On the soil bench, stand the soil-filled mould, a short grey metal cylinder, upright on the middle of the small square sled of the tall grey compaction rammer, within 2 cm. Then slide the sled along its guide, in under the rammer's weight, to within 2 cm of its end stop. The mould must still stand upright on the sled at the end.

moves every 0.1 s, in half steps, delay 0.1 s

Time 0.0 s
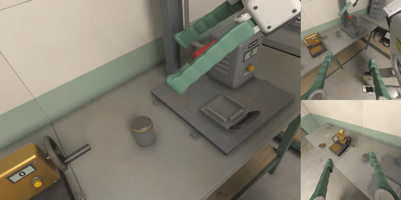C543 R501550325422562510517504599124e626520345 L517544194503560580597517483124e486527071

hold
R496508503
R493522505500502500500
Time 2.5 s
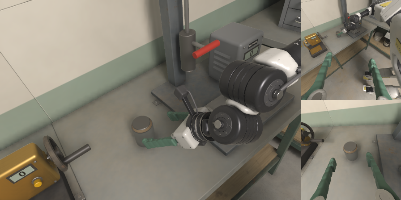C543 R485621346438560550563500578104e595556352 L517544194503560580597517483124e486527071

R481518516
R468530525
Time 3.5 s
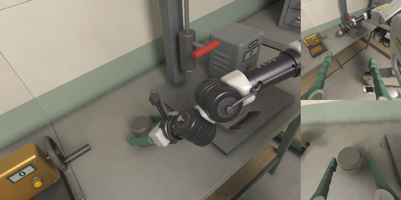C543 R469637360439561551563499577086e587566350 L516544194503560580597517483124e486527071

hold
R500500500500500500500
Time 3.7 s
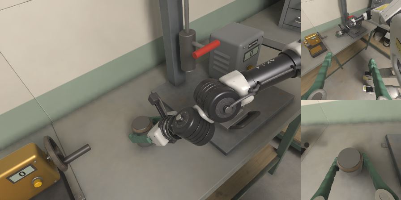C543 R468637360439560551564500577069e587566349 L517544194503560580597517483124e486527071

hold
hold
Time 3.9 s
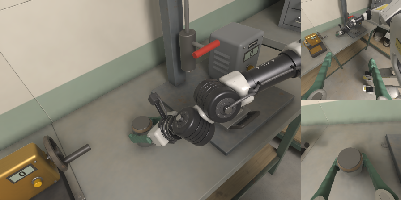C543 R468637360439560551564500577069e587566349 L516544194503560580597517483124e486527071

hold
R506486496
R512468493
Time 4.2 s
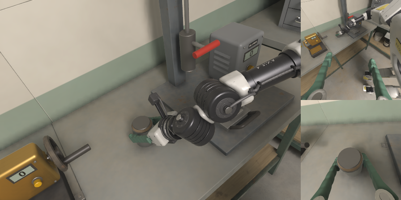C543 R469637360439561550563500577069e588566350 L516544194503560580597517483124e486527071

R529438490
R552418489499504502500
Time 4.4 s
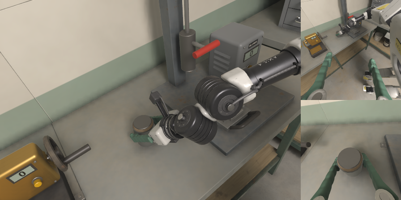C543 R472632359439561550563500577068e590563350 L516544195504560580597517483124e486527071

R575424496501508503500
R593446505502512501500
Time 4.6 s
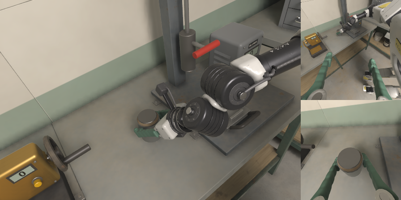C543 R479624358440561552565500576068e594556352 L516544194504560580597517483124e486527071

R604468514500512500500
R606476520500514500500
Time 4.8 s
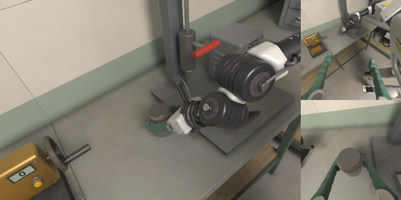C543 R490621359442560555569500573068e601549352 L516544194504560580597517483124e486527071

R608482525500514500500
R608486529500514500500
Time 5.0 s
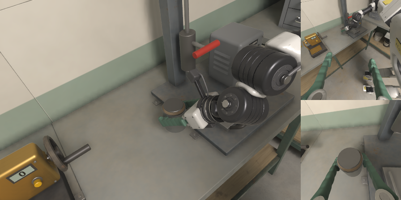C543 R498620361444561557571500570068e604545352 L516544194504560580597517483124e486527071

R607488536502514501500e561414485
R604492538502514501500
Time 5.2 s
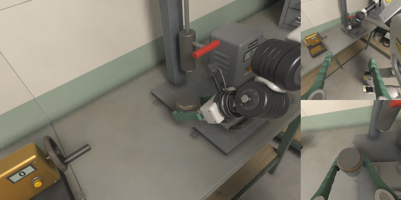C543 R513619365448560560575500566068e614531350 L516544194504560580597517483124e486527071

R602494542500514500500
R599496543500512500500
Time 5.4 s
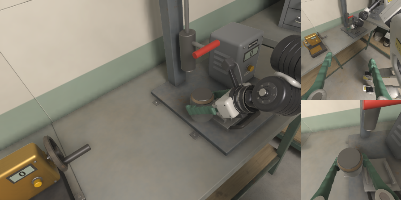C543 R523619370451560563579500562068e619522348 L516544194504560580597517483124e486527071

R587498537500508500500
R569496531500506500500
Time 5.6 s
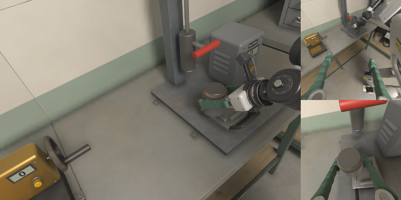C543 R531620373452560564580500559068e622518346 L516544194504560580597517483124e486527071

R548496521
R530498512
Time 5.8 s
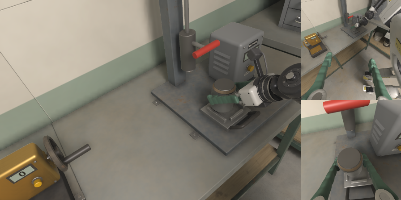C543 R538620377453560565581500558068e625512343 L517544194503560580597517483124e486527071

R515498505
hold
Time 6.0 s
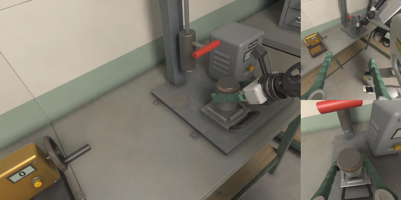C543 R540620378454560565581500558068e626511342 L516544194503560580597517483124e486527071

hold
hold
hold
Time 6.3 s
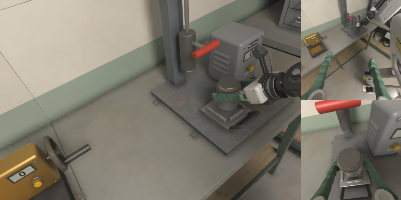C543 R540620378454560565581500558068e626511342 L516544194503560580597517483124e486527071

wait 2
R500492496
hold
R501494498
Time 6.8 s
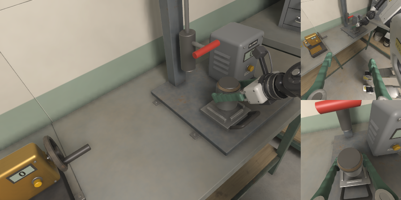C543 R540620378454560565581500558068e626511342 L516544194503560580597517483124e486527071

hold
R502498496
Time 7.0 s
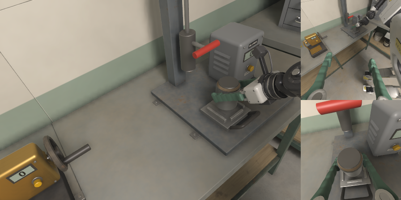C543 R540620378454560565581500558068e626511342 L516544194503560580597517483124e486527071

R503508495
R503520495501500498500
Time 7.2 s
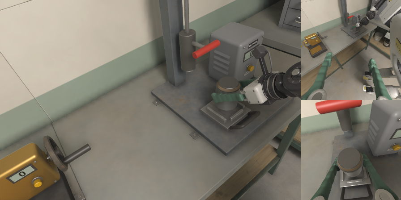C543 R540621377454560565581500558068e626512343 L516544194503560580597517483124e486527071

R500526496
R501526498
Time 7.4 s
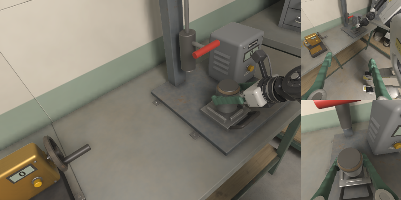C543 R540623377454560565581499558068e625513343 L516544194503560580597517483124e486527071

R503518499
R502508496
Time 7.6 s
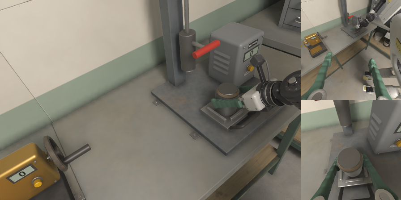C543 R540627377454560565581499558068e623517345 L516544194503560580597517483124e486527071

R502502496
R501504498500498500540
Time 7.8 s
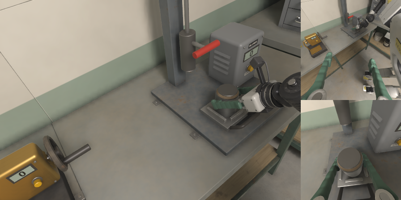C543 R540627377454560565582500558068e623517345 L517544194503560580597517483124e486527071

R501504498500498500540
R501504498500500500540
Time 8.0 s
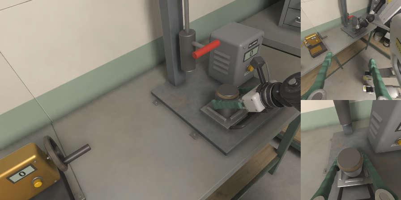C543 R540627377453560565581500559070e623517345 L517544194503560580597517483124e486527071

R501504498501500498540
R501502498501500498540
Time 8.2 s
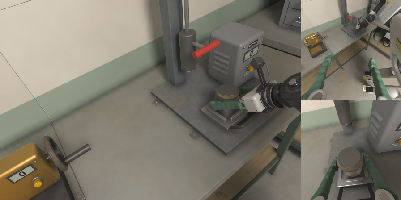C543 R540628377454560565581500558095e623517345 L516544194503560580597517483124e486527071

R501500498500500500529
hold
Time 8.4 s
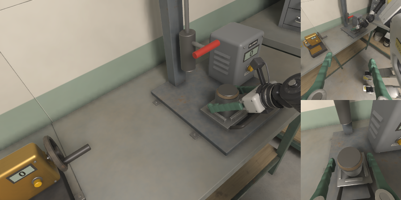C543 R540628377454560565581500558123e623517345 L517544194503560580597517483124e486527071

hold
hold
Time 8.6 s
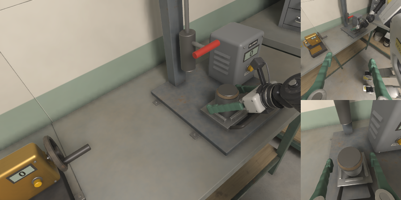C543 R540628377454560565581500558124e623517345 L517544194503560580597517483124e486527071

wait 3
R499502502
hold
hold
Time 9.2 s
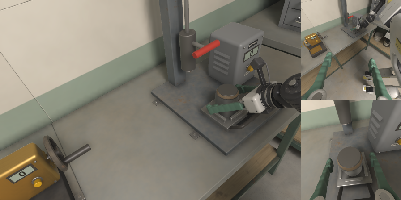C543 R540628377454560565581500558124e623518345 L517544194503560580597517483124e486527071

hold
R511498485
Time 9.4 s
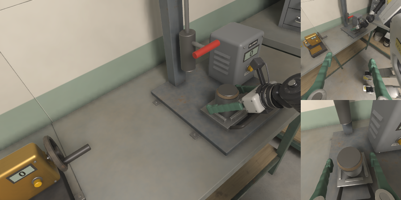C543 R540628377454560565581500558124e623518345 L517544194503560580597517483124e486527071

R524500469
R535506450498500499500
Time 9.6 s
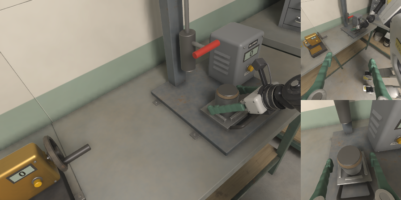C543 R542628374454560565581500558124e623517345 L516544194503560580597517483124e486527071

R544512437496500498500e506512501
R544518437e505530509
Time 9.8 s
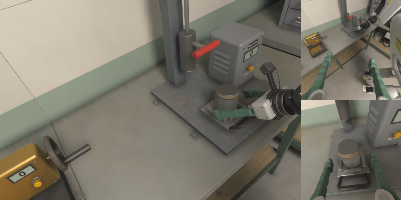C543 R547629367454562564581500559124e624518345 L516544194503560580597517483124e486527071

R538522447498500499500e504548511
R529520463e501548512
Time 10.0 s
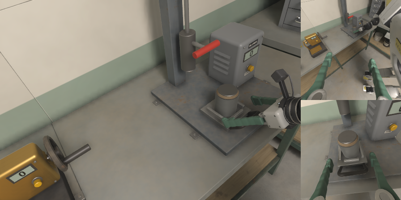C543 R552631361454563563581500559124e624522346 L517544194503560580597517483124e486527071

R517514477500500500466
R508508488
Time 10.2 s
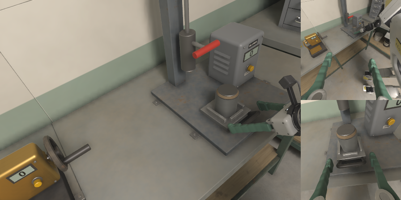C543 R554633358454563563581500559124e624526347 L517544194503560580597517483124e486527071

R502506496
R500502500
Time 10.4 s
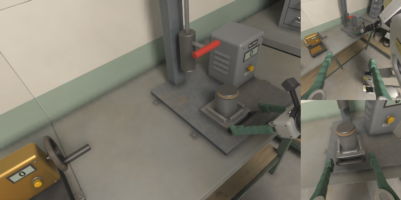C543 R554633358454563563581500559114e623527347 L517544194503560580597517483124e486527071

hold
hold
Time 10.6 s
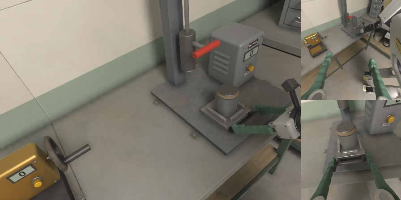C543 R554634358454563563581500559099e623528348 L516544194503560580597517483124e486527071

hold
hold
R493500510
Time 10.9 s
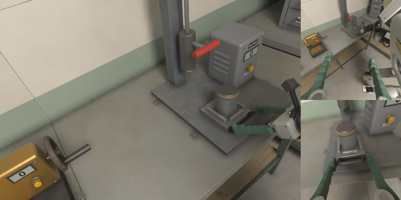C543 R554634358454563563581500559099e623528348 L517544194503560580597517483124e486527071

R483500523
R469500543e491464496
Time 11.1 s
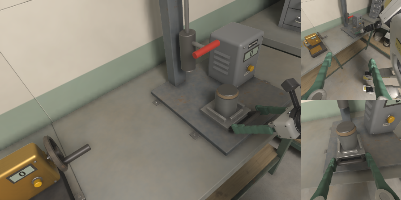C543 R553634359455563563581500558099e624526347 L517544194503560580597517483124e486527071

R457500557
R450500567
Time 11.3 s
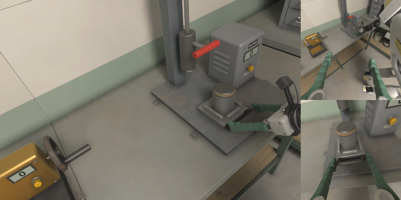C543 R550634363455563563581500558099e622522347 L517544194503560580597518483124e486527071

R449500571
R451500570
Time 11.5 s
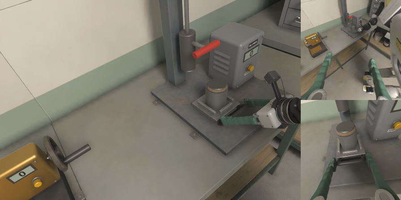C543 R545634370455563563581500558099e622520346 L517544194503560580597517483124e486527071

R454500564
R461500554
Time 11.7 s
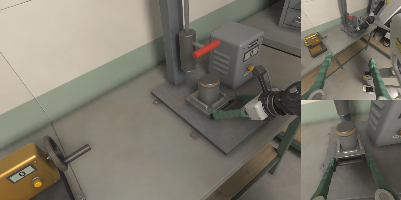C543 R540634377455563563581500558099e621521347 L517544194503560580597517483124e486527071

R467500546
R473500538
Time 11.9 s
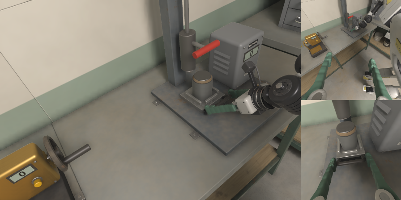C543 R536634382455563563581500558099e620523347 L517544194503560580597517483124e486527071

R477500534
R477500534
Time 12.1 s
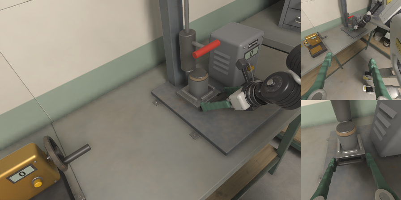C543 R534634385455563563581500558099e620524348 L517544194503560580597517483124e486527071

R473500538
R473498538
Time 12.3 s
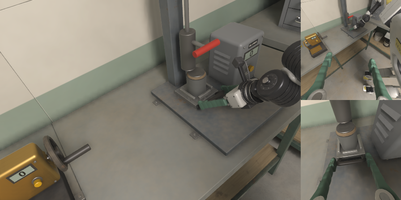C543 R532634388455563563581500558099e619525348 L517544194503560580597517483124e486527071

R476498535
R483498525
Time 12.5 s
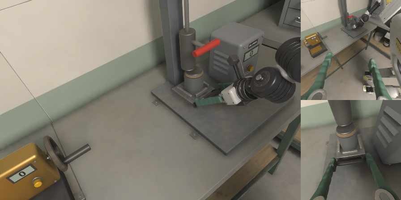C543 R530634392455563563581500558099e618526349 L517544194503560580597517483124e486527071

R487498518
R491498514
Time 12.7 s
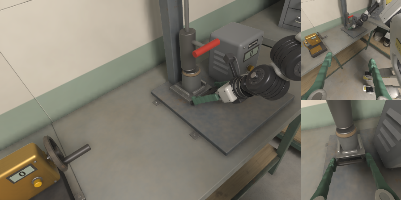C543 R528634394455563563581500558099e618527349 L517544194503560580597517483124e486527071

R493498510502500501520
hold
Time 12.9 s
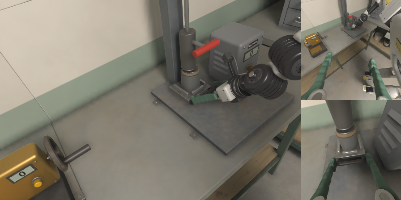C543 R528634394455563563581500558099e618527349 L517544194503560580597517483124e486527071

hold
R498502499
